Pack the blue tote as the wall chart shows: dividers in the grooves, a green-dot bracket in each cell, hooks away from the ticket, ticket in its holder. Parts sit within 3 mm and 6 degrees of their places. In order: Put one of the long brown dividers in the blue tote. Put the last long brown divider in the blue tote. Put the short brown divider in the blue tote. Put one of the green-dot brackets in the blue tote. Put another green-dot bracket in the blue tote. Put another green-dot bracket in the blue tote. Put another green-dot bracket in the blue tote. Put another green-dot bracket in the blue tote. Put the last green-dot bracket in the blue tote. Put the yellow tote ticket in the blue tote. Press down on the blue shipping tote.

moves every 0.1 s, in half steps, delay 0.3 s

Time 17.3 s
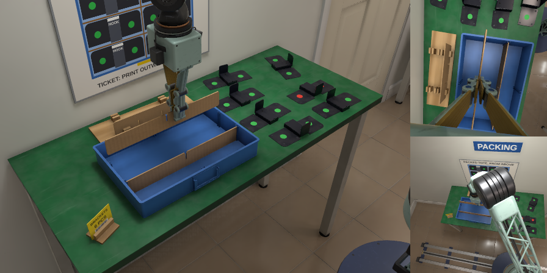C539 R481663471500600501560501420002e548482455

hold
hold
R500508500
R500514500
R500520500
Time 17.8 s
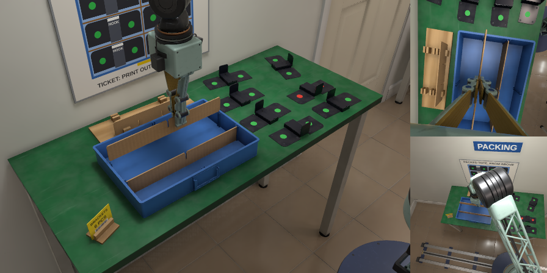C539 R481665471500600500560500420002e546483456

R500518500
R500522500
R500526500
R500530500
R500532500
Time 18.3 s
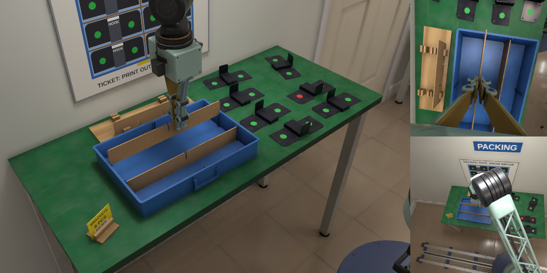C539 R481669471500600500560500420002e544486456

R500532500
R500532500
R500526500
R500518500
hold
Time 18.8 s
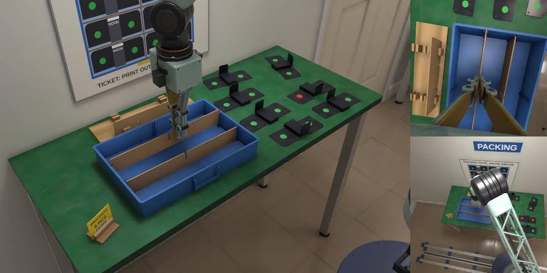C539 R481678471500600500560500420002e540492457

hold
R500504500
hold
R500500500
hold
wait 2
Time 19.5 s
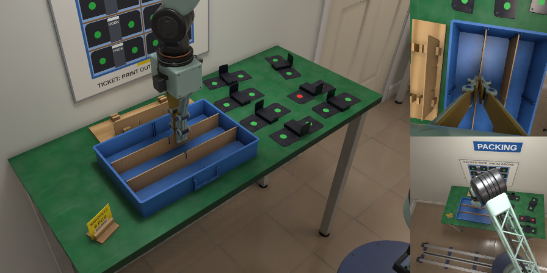C539 R481680471500600500560500420002e539493457

hold
R500500500500500500516
hold
hold
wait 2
R500488500
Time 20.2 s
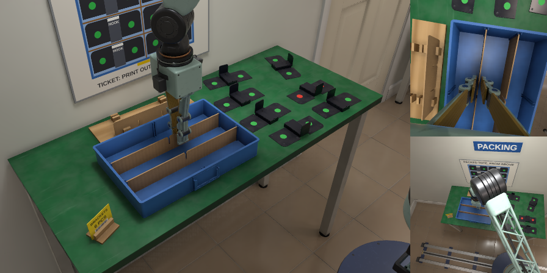C539 R481680471500600500560500420022e539493457

R500470500
R498446501
R497424503500500500497
R484418518499500498497
R465424539499500498497
